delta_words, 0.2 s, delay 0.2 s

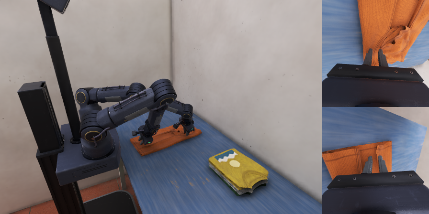R -153 695 1001, -40 80 45, -39 -59 70, 17. L 147 691 1082, 5 91 40, -46 -34 82, 16. Base. Camera 731, -2 42 91, 100 4 0

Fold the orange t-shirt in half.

R right 10 up 20 near 19 tipnear 4 cw 1 tipright 4 L right 1 up 18 near 9 tipnear 5 tipright 2 B500500500
